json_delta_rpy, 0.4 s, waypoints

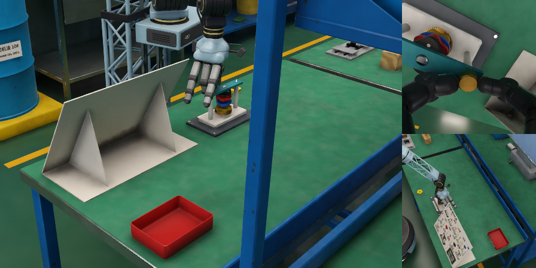R 497 -478 976, 0 -3 -100, 13 -99 3, 21, tips 0 -24 157, 30 123 159, 0 20 159, -30 122 159. Base. Camera 1174 -1846 1640, -41 78 -47, 88 47 2

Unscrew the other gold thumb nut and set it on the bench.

{"arm": {"position": {"x": 0.8, "y": -1.4, "z": -0.6}, "rotation": {"roll": 0.0, "pitch": 0.1, "yaw": 43.7}, "grip": 0.03, "thumb": {"thumb_x": 0.0, "thumb_y": 9.6, "thumb_z": -3.5}, "index": {"index_x": 0.0, "index_y": -12.4, "index_z": 9.7}, "middle": {"middle_x": 0.0, "middle_y": -13.0, "middle_z": -5.7}, "ring": {"ring_x": 0.0, "ring_y": -12.8, "ring_z": 10.1}}}
